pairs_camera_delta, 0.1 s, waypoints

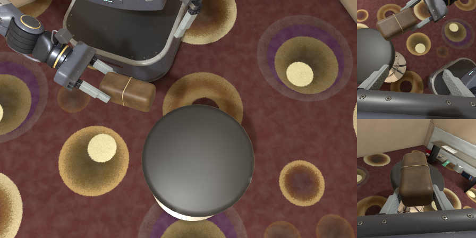R -168 -79 795, 81 51 28, -30 78 -55, 60. L -32 -244 742, -42 53 73, -58 -78 23, 110. Camera 1446, -1 -27 -96

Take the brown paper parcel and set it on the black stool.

R: position x=+0 y=+0 z=-1 rotation rx=-1.4 ry=+0.3 rz=+1.0 grip=-6 | L: position x=+1 y=-5 z=+1 rotation rx=+0.5 ry=+0.0 rz=-0.1
